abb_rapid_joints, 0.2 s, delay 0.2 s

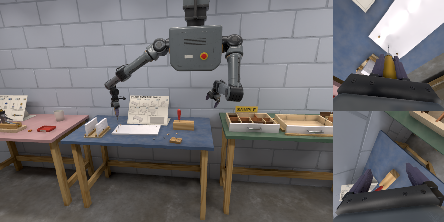R joints -38 1 -12 130 -3 -60 -125, 313 -130 263, 50 22 -84, -55 -66 -50, 94. L joints -19 56 21 52 -67 -24 163, 203 719 168, 1 0 -100, -79 -61 -1, 27. Torso joints 698. Base. Camera -1364 -53 748, 93 18 -32, 18 -98 -4
T_ROB_R: MoveAbsJ [-38.4,0.9,-11.9,129.9,-3.4,-60.0,-125.0], vmax, fine, tool0;
T_ROB_R: g_MoveTo 94.0;
T_ROB_L: MoveAbsJ [-18.6,55.6,20.6,52.2,-67.4,-23.7,162.9], vmax, fine, tool0;
T_ROB_L: g_MoveTo 26.9;
Set_torso [698.0];
Set_base [0.0,0.0,0.0];

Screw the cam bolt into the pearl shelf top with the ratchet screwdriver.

T_ROB_R: MoveAbsJ [-38.5,0.9,-11.7,130.0,-3.6,-60.0,-124.8], vmax, fine, tool0;
T_ROB_L: MoveAbsJ [-19.1,57.2,16.6,52.7,-65.9,-20.8,151.0], vmax, fine, tool0;
T_ROB_L: g_MoveTo 0.3;
